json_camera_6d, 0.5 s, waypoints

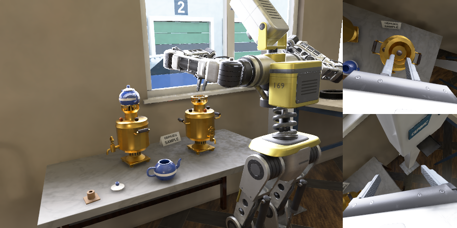R 700 -272 1482, 7 68 73, 100 -4 -6, 110. L 176 -153 1384, -14 82 56, 88 -16 45, 30. Base. Camera 565, -6 -97 -22
{"right": {"position": [0.700, -0.272, 1.482], "rotation": [0.015, -0.735, 0.678, 0.997, -0.039, -0.064], "gripper": 0.110}, "left": {"position": [0.176, -0.153, 1.384], "rotation": [-0.458, -0.553, 0.696, 0.878, -0.155, 0.454], "gripper": 0.030}, "base": [0.000, 0.000, 0.000]}

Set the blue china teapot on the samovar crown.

{"right": {"position": [0.700, -0.272, 1.482], "rotation": [0.015, -0.734, 0.679, 0.997, -0.039, -0.064], "gripper": 0.110}, "left": {"position": [0.099, -0.113, 1.324], "rotation": [-0.196, -0.470, 0.860, 0.981, -0.094, 0.173], "gripper": 0.030}, "base": [0.000, 0.000, 0.000]}
